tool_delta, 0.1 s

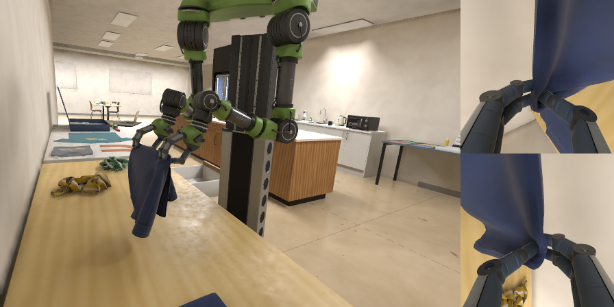R -333 198 937, -62 56 -55, -42 -83 -37, 0, tips 0 -5 140, 12 9 145, -12 9 145. L -190 197 777, -62 56 -55, 42 83 37, 0, tips 0 6 141, 12 -9 145, -12 -9 145. Base. Camera 1309, 2 21 98, 100 -7 0

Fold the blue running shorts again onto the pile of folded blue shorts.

R500500499500500500500t500516491i500484492m500483491 L499500499t500483491i500516492m500517492 B527553538
